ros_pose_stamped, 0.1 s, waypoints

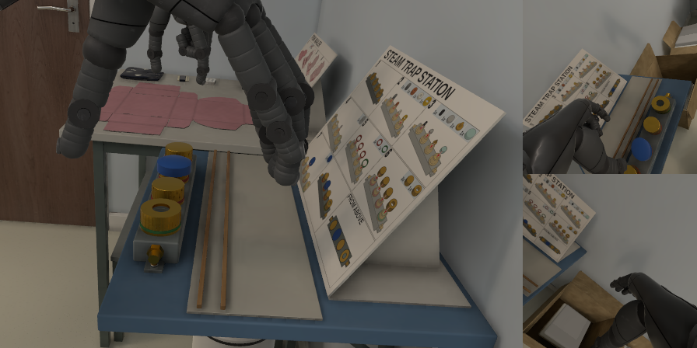R 473 -340 282, 0 0 -100, 100 0 0, 96, tips 15 -12 123, 21 106 124, 4 106 125, -13 107 122, -28 104 102. L 459 127 219, 0 0 -100, -81 58 0, 46, tips 15 -5 124, 15 -88 125, 7 -44 74, -10 -40 65, -22 -39 60. Base. Camera 478 -603 386, 15 90 -41, 99 -12 11
right_pose: {position: {x: 0.4730, y: -0.3397, z: 0.2818}, orientation: {x: -0.707, y: -0.707, z: 0.001, w: 0.001}}
right_gripper: {position: 0.0960}
right_thumb: {thumb_x: 0.0150, thumb_y: -0.0120, thumb_z: 0.1231}
right_index: {index_x: 0.0211, index_y: 0.1057, index_z: 0.1242}
right_middle: {middle_x: 0.0040, middle_y: 0.1063, middle_z: 0.1253}
right_ring: {ring_x: -0.0125, ring_y: 0.1067, ring_z: 0.1216}
right_little: {little_x: -0.0281, little_y: 0.1044, little_z: 0.1022}
left_pose: {position: {x: 0.4585, y: 0.1270, z: 0.2188}, orientation: {x: 0.458, y: -0.889, z: -0.001, w: 0.001}}
left_gripper: {position: 0.0464}
left_thumb: {thumb_x: 0.0149, thumb_y: -0.0046, thumb_z: 0.1243}
left_index: {index_x: 0.0154, index_y: -0.0883, index_z: 0.1252}
left_middle: {middle_x: 0.0065, middle_y: -0.0437, middle_z: 0.0738}
left_ring: {ring_x: -0.0099, ring_y: -0.0399, ring_z: 0.0655}
left_little: {little_x: -0.0216, little_y: -0.0392, little_z: 0.0598}
base: {forward: 0.0000, left: 0.0000, turn_left: 0.000}

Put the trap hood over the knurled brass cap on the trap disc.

finished: true
